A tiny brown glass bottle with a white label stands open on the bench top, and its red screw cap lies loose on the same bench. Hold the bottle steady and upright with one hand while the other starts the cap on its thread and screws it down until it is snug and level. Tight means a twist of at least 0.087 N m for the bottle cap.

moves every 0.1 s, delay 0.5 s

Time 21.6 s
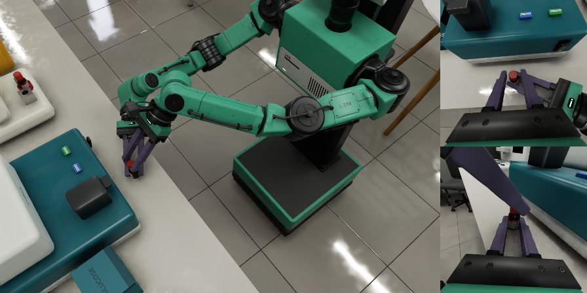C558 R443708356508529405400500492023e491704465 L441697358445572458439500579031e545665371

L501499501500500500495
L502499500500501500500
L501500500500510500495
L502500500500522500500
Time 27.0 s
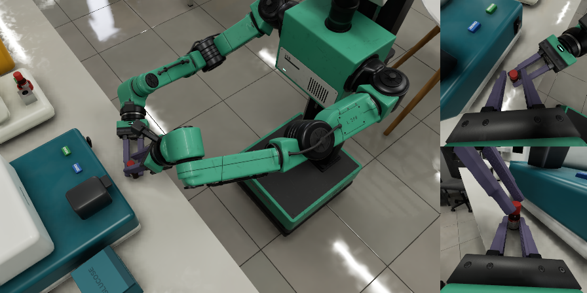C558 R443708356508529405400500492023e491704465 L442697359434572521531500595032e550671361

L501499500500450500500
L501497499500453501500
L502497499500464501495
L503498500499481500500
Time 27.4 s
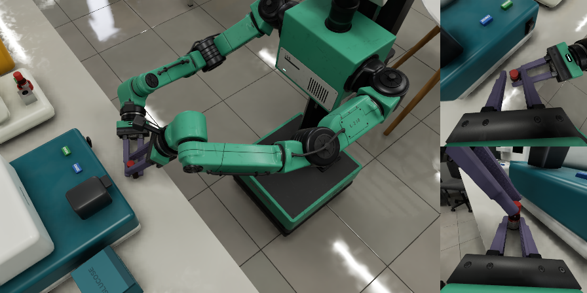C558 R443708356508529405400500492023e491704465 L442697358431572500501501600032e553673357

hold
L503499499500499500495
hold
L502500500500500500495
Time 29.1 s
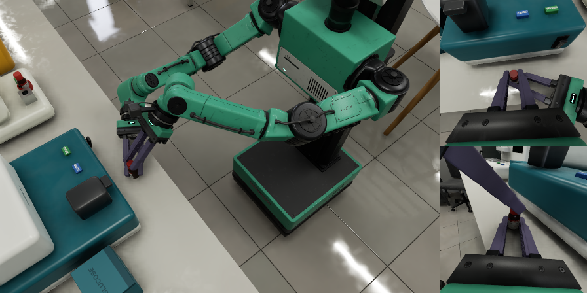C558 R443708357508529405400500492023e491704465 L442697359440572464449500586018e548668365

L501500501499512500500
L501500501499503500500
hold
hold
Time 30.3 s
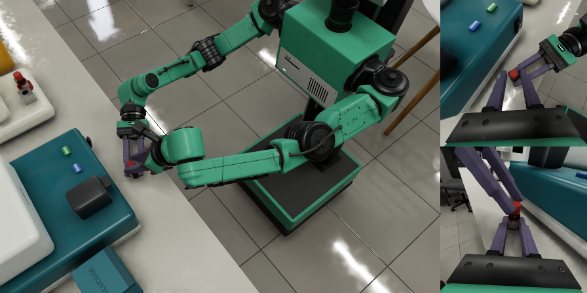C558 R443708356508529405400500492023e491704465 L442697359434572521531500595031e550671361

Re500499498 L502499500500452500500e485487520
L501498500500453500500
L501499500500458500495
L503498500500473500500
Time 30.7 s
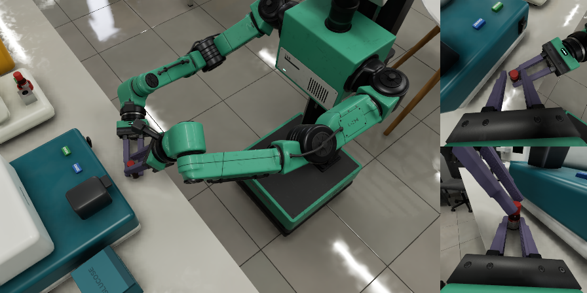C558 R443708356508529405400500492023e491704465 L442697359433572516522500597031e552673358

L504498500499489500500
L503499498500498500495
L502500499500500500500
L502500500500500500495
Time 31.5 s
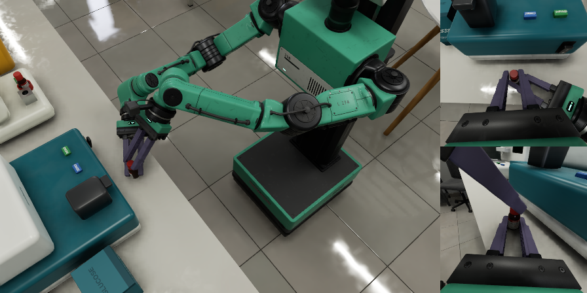C558 R443708356508529405400500492023e491704465 L442697358448572453433500574021e544664373

L501500500500523500500
L501500500501533499500
L502500500501540499500
L502501501500544499500
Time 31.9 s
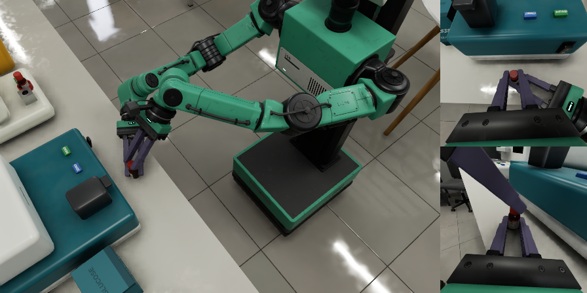C558 R443708356508529405400500492023e491704465 L442697358448572453433500574019e544665373

L501500500500544500500
L500500501500537500500
L500500501499529501500
L501500501499517501500
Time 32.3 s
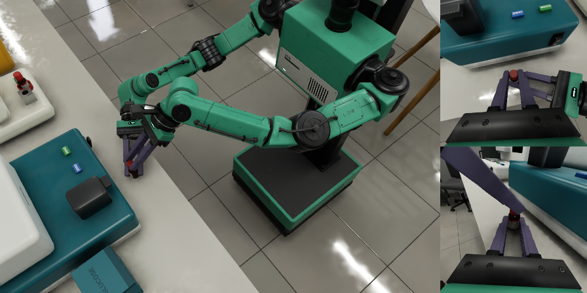C558 R443708356507530405400500493023e491704465 L442697359437572470457500590019e549669363

hold
L502500501499501500500
hold
R501499501500500500525 L501500500500500500521
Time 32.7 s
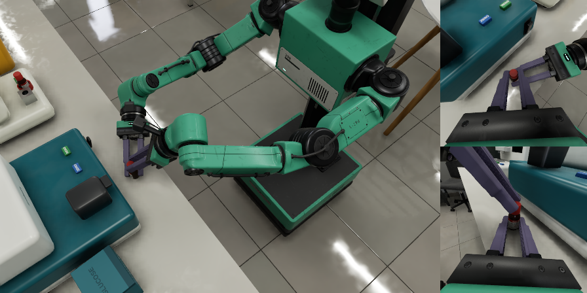C558 R443708356507530405400500493023e491704465 L442697359431572508510499599019e552673358

hold
hold
hold
R502498501 L502498501
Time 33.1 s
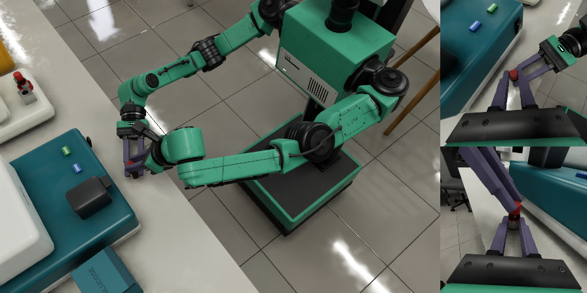C558 R443708356507529405400500492023e491704465 L442697359434572521530500595019e551672361

R501497505 L503492501
R500496511 L503485500501499500500
R500493519 L506476497503497499500
R499491525 L509470494503496499500
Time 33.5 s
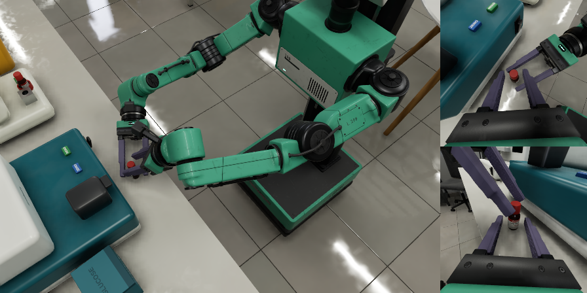C558 R443708356507529405400500492048e491704465 L442697359434572521530500595040e550672361

R499491527 L513468488502495501500
R499492527 L516471484501493503500
R499493526e499498520 L519476480500491505500
R498493525 L520481479499490506500
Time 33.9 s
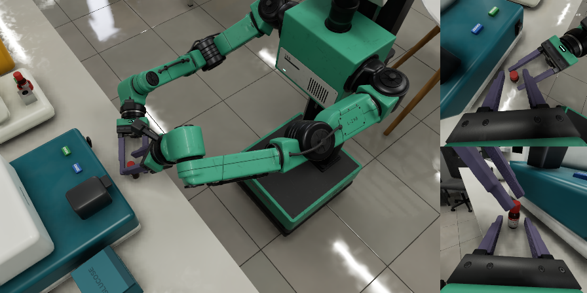C558 R443707359507529405400500492048e491705467 L442694358434572521530500596040e550670361

R498493521 L517486482499492506500
R500495515 L512491487499494504500
R500497508 L507495493499497502500
L503499498499499501500
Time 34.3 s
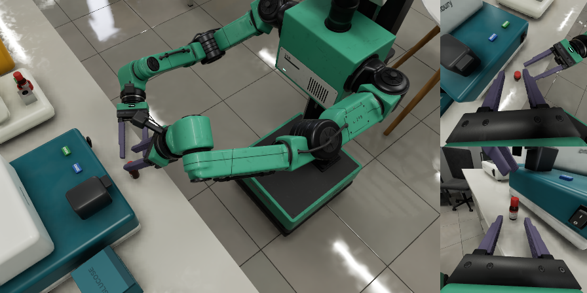C558 R442704368507529405400500493048e491706476 L446683355432571519524497597040e554666357

L501500500
hold
R502499500
hold
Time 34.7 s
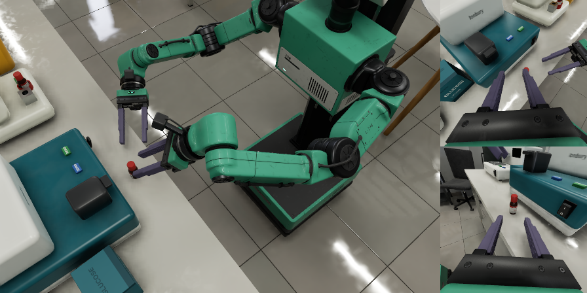C558 R441701379507529405400500493048e491705483 L453675346424565508510500600040e562670348

L501499501
hold
hold
L501499500
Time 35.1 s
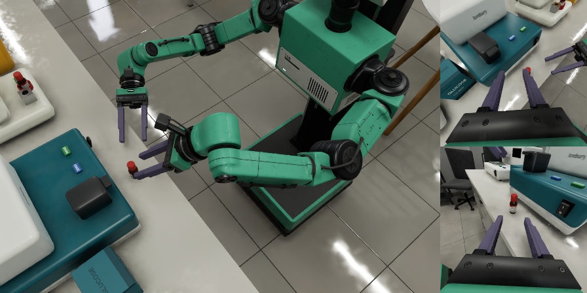C558 R440701379507529405400500492048e491705483 L453675345424564506509501600040e563671347

hold
hold
hold
hold
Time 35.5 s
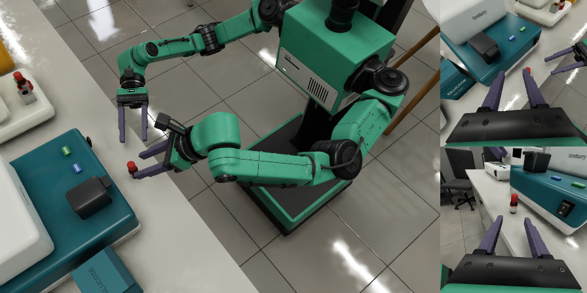C558 R441701379507529405400500492048e491705483 L453675346424564507509501600040e563670347

hold
hold
hold
hold
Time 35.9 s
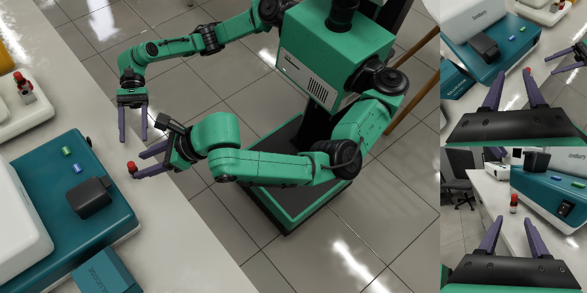C558 R441701379507529405400500492048e491705483 L453675345424564507509501600040e563670347

done
